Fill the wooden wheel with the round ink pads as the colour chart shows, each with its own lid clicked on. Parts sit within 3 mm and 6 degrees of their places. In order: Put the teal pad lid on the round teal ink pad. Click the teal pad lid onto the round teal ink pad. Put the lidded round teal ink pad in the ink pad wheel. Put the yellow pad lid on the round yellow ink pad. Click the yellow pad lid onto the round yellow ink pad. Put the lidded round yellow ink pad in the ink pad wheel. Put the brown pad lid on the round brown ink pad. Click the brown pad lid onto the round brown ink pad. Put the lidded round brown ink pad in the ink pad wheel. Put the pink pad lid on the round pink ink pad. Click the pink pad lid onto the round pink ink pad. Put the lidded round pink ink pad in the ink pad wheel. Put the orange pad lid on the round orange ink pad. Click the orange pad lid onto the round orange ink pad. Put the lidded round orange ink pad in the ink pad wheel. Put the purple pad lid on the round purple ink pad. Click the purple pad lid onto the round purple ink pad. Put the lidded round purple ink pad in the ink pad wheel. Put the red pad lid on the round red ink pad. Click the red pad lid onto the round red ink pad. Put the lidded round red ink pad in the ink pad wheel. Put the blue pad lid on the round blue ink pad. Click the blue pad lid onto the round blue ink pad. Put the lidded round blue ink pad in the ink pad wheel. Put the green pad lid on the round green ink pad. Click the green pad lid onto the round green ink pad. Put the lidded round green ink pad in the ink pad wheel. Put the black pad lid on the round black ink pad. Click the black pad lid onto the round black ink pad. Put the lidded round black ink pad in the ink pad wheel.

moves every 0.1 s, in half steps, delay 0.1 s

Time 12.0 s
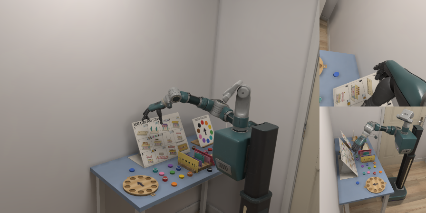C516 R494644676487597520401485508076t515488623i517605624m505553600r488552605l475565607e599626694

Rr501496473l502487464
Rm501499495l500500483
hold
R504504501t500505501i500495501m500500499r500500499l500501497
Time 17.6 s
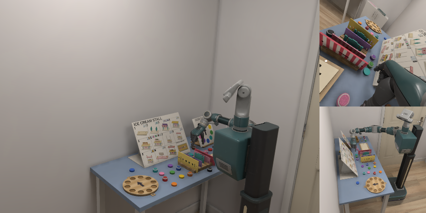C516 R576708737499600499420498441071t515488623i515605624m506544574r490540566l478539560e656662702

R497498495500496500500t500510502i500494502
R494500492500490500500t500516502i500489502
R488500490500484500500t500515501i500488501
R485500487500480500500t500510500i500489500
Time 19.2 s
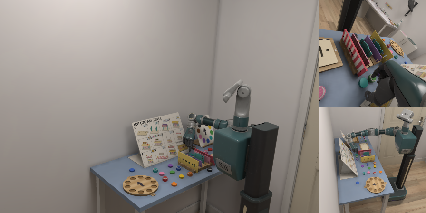C516 R563712728499600499473498404025t515519624i515575625m506544574r490540566l479538559e629663703

R500504497501494498500l500501500
hold
R500498497500500500500
hold
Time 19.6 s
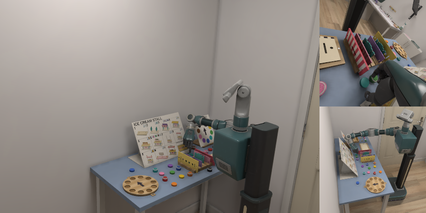C516 R563713728500600499477499403026t515519624i515575625m506544574r490540566l479539559e628663703

hold
R501504493
R502506491e504498501
R503508490
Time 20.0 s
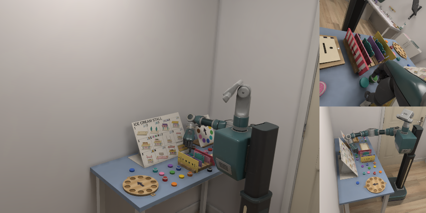C516 R563713728499600499477498403026t515519624i515575625m506544574r490540566l478539559e629663703

R505508491
R503510490
R503508490
R502508491
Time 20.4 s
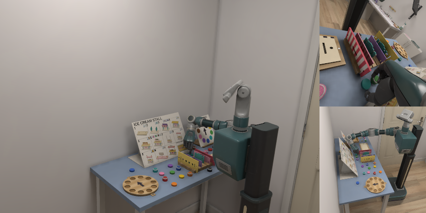C516 R564716726499600499477499403026t515519624i515575625m506544574r490540566l478539559e631664703

R504510493
R502510494
R501510496
R500510497
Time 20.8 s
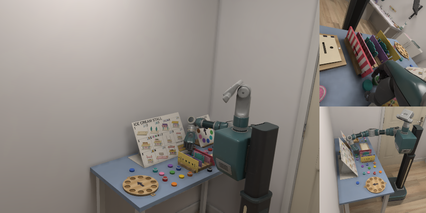C516 R564718725499600499477498403026t515519624i515575625m506544574r490540566l478539559e632665703

R500510497
R500508497
R500506497
R500504497
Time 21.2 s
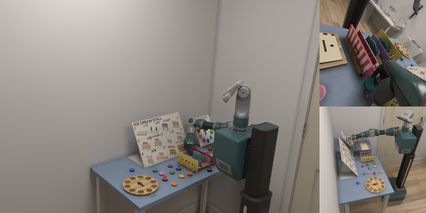C516 R564720725499600499477498403026t515519624i515575625m506544574r490540566l478539559e631666702

R500504497
R500504497
R500506497
R500498497
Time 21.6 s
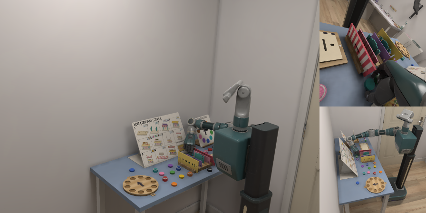C516 R564721725499600499477499403026t515519624i515575625m506544574r490540566l478539559e631666702

Rt500499500
hold
hold
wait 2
R503502497t500505500i500495500
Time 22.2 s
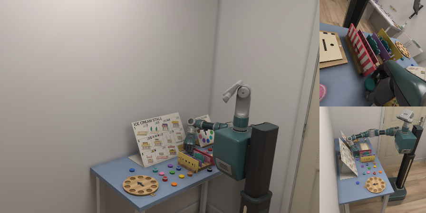C516 R564720725499600499477499403026t515518624i515575625m506544574r490540566l478539559e631666702

R504504498t500510500i500490500
R504504498t500512500i500488500
Rt500512500i500488500
Rt501502499i500498499
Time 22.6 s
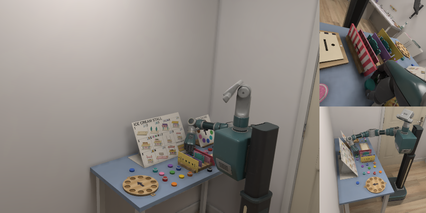C516 R565720726499600499477499403017t514523625i515567626m506543574r490540566l478539559e632666702

R501504496t501507498i501493497m500500498r500500498l500500499
R501492496t502512497i502488496m500500497r500500497l501500497
R498476496t502515496i502487496m500500497r500500497
R488454493500502500500t502516496i502487496m500500497r500500497l501501497
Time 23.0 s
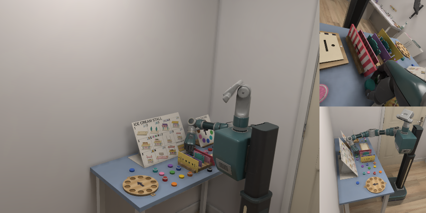C516 R565719725500600499477499403016t515524624i515566625m507544572r490540564l479539557e632666703

R474440484501506498500i502486496m500500497r500500497
R448438472501510498500t501514497m500500497r500500497l500500498
R424446460500510500500m500500497r500500497l500500498
R406464453500510500500e438484493
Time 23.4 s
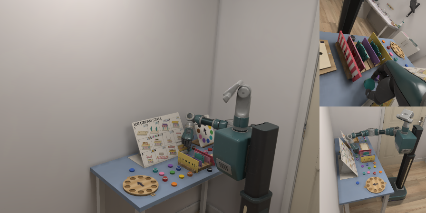C516 R555707721500600499471499404016t515524624i515566625m507544568r490540560l479540554e627662703

R399482450500512500500m500500497r500501497l500501498e432488488
R399494447500512500500
R401498441500512500500m500500497l500501498
R406500435500512500500m500501498r500501499
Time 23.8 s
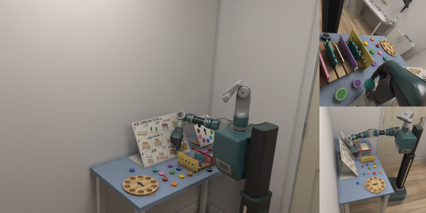C516 R535705710500600499464499407016t515524624i515566625m507544565r490541558l478541552e613661700

R411498429502512501500
R418500421502512501500e453502479
R421500416502512501500t500514497m500501499r499501499
R428500411500512500500
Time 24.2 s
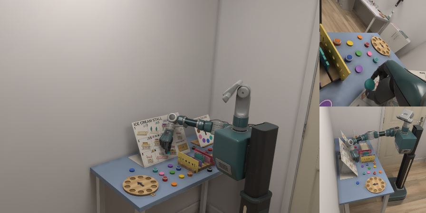C516 R520705697500600499457499410016t515524624i515566625m507545563r490541557l478541551e605661696

R433500408499512502500
R438502406500512503500
R442504410502510501500e462502476
R452508421500508500500
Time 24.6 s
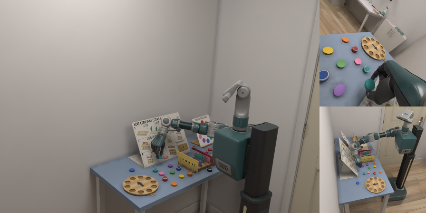C516 R505706677500600499449499414017t514524624i515566625m507546563r490542556l478541551e595663690

R462512437500508500500
R475518458
R485518474502504501500
R493512489
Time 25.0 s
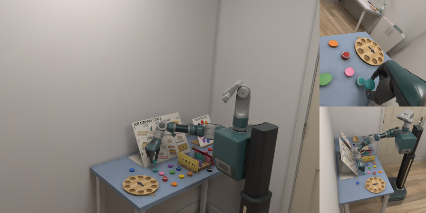C516 R499708668500600499446499416017t514524624i515566625m507546563r490542556l478541551e591664687

R499504494
hold
hold
hold
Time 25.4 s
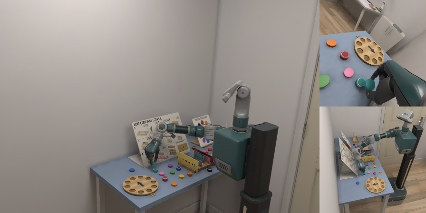C516 R498709667500600499445499417017t514524624i515566625m507546563r490542556l478541551e591665687

hold
R510508488
R519516477
R519522477501500498500
R511520483
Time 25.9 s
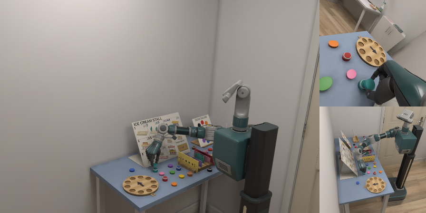C516 R501712664500600500445500417017t514524624i515566625m507546563r490542556l478541551e593667688

R505520491
R501518496
R501514498
R500512497t501511498i501489498r500501499
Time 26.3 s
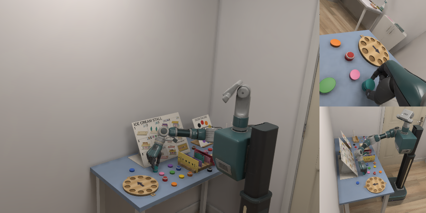C516 R502716663500600500445500417017t514524624i515566625m507546563r490542556l478541551e594669687

Rt500504499i500496499r500501500
Rt500499500i500501500r500499500
R501500498t500499500i500501500r500499500
R501496498t500498500i500502500
R501482498t500498500i500502500
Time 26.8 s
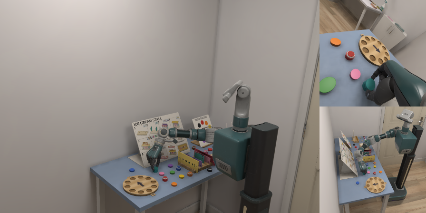C516 R502716663500600500445500416019t514522624i515568625m507546563r490542556l478541551e594670687

R498468493t500495500i500506500m500499502r500500501l500499501
R485474474t501496500m500499505r500499504l500499504
R475492458t501498500m500499506l500499503
R477510465m500500506r500499506l501499506e476498482
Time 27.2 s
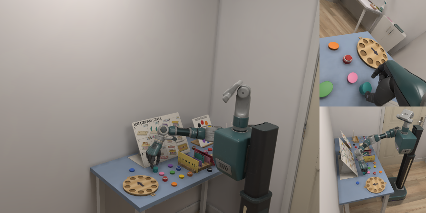C516 R499712659500600500445500416026t514518624i515574625m507544567r490541560l478540554e591668686

R490522484m500500506
R498532499m500499505r500500504l501499504
R503540500r500500502
R503542500r500500502
